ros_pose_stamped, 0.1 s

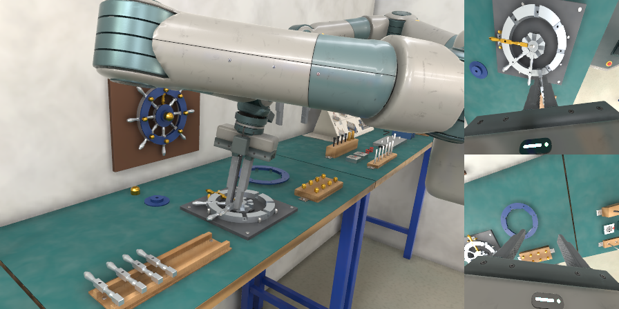R 607 -176 958, 0 0 -100, -36 -93 0, 87. L 467 244 846, 9 11 -99, -93 -35 -13, 9. Base. Camera -37 809 1186, 65 -71 -29, -73 -68 4
right_pose: {position: {x: 0.6074, y: -0.1763, z: 0.9576}, orientation: {x: -0.983, y: 0.185, z: -0.001, w: 0.001}}
right_gripper: {position: 0.0867}
left_pose: {position: {x: 0.4669, y: 0.2443, z: 0.8455}, orientation: {x: -0.822, y: 0.565, z: -0.008, w: 0.072}}
left_gripper: {position: 0.0090}
base: {forward: 0.0000, left: 0.0000, turn_left: 0.000}

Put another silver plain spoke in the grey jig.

right_pose: {position: {x: 0.6075, y: -0.1765, z: 0.9576}, orientation: {x: -0.983, y: 0.185, z: -0.001, w: 0.001}}
left_pose: {position: {x: 0.4728, y: 0.2109, z: 0.8404}, orientation: {x: -0.904, y: 0.419, z: -0.022, w: 0.078}}
left_gripper: {position: 0.0000}
base: {forward: -0.0002, left: -0.0001, turn_left: 0.000}
